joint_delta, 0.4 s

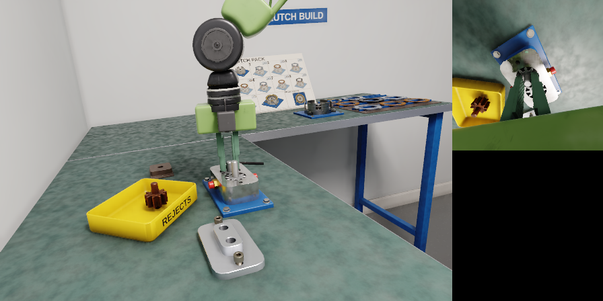R joints 0 45 89 0 46 83, 946 1 43, 0 0 -100, -99 -12 0, 15. Torso joints 595. Base. Camera 886 571 260, 11 -95 -29, -99 -9 -8

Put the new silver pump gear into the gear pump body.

R500500500500500498527
